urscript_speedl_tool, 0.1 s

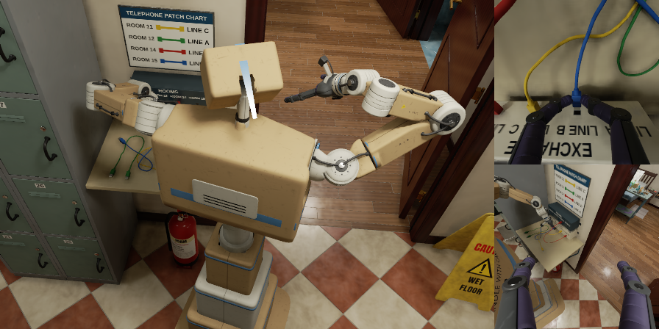R 213 796 1032, -45 60 66, 77 -12 63, 126, tips 0 -74 146, 0 74 147. L -327 1315 1390, 7 93 36, -100 5 7, 9, tips 0 13 145, 0 -13 146. Base. Camera 1383, 3 74 67, 100 -4 0

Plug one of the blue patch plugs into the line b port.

speedl(in_tool([0.001, 0.002, 0.003, 0.00, 0.00, 0.00]), a=5) # right
rq_move(0) # right
set_thumb([0.000, 0.000, 0.000]) # right
set_index([0.000, 0.000, 0.000]) # right
speedl(in_tool([-0.028, 0.001, 0.012, 0.00, 0.00, 0.00]), a=5) # left
rq_move(255) # left
set_thumb([0.000, 0.000, 0.000]) # left
set_index([0.000, 0.000, 0.000]) # left
set_base([0.000, 0.000, 0.00])
